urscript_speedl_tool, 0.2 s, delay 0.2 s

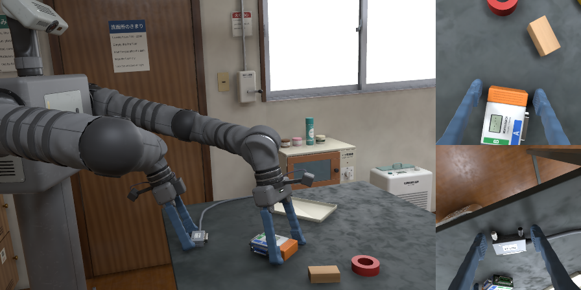R -103 428 906, 34 94 -1, 2 0 100, 81. L 137 429 807, 20 97 -16, -64 0 -77, 94. Camera 448, -1 21 98, 100 6 0

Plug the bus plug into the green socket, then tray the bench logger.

speedl(in_tool([0.000, 0.000, 0.000, 0.00, 0.00, 0.00]), a=5) # right
rq_move(171) # right
speedl(in_tool([0.000, 0.000, 0.000, -0.02, -0.02, -0.01]), a=5) # left
rq_move(144) # left
